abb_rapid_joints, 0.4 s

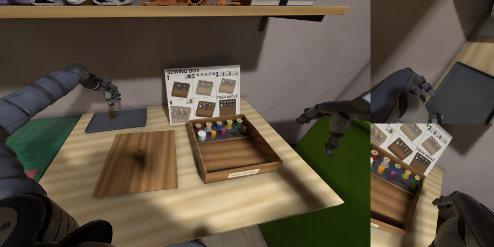R joints -22 130 32 118 105 -44 33, 494 -225 1036, 0 0 -100, 94 34 0, 96, tips 15 -12 123, 21 106 124, 4 106 125, -13 107 122, -28 104 102. L joints 84 79 -77 77 84 -60 5, 560 579 924, -1 0 -100, -99 -12 1, 19, tips 15 -23 125, 16 -70 125, 6 -44 74, -10 -40 66, -21 -40 59. Torso joints 592. Base. Head 20 42. Camera 129 29 1311, 70 25 -67, 34 -94 0
T_ROB_R: MoveAbsJ [-21.9,130.1,32.3,118.3,104.9,-44.1,33.3], vmax, fine, tool0;
T_ROB_R: g_MoveTo 96.0;
T_ROB_R: Set_thumb [14.9,-12.0,123.1];
T_ROB_R: Set_index [21.1,105.6,124.2];
T_ROB_R: Set_middle [3.9,106.3,125.3];
T_ROB_R: Set_ring [-12.5,106.7,121.6];
T_ROB_R: Set_little [-28.2,104.4,102.2];
T_ROB_L: MoveAbsJ [83.6,79.4,-77.3,76.9,84.4,-59.7,5.0], vmax, fine, tool0;
T_ROB_L: g_MoveTo 18.6;
T_ROB_L: Set_thumb [15.1,-23.3,124.6];
T_ROB_L: Set_index [15.5,-70.4,125.4];
T_ROB_L: Set_middle [6.2,-43.5,74.4];
T_ROB_L: Set_ring [-9.6,-40.4,65.8];
T_ROB_L: Set_little [-21.0,-39.6,59.2];
Set_torso [592.2];
Set_base [0.0,0.0,0.0];
Set_head [19.9,41.9];

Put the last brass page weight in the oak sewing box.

T_ROB_L: MoveAbsJ [81.2,75.4,-74.9,58.4,91.0,-58.2,-11.2], vmax, fine, tool0;
T_ROB_L: g_MoveTo 18.5;
T_ROB_L: Set_thumb [14.7,-23.9,124.6];
T_ROB_L: Set_index [15.3,-69.7,125.3];
T_ROB_L: Set_middle [6.1,-43.6,74.0];
T_ROB_L: Set_little [-20.8,-39.5,59.2];
Set_head [19.9,42.0];
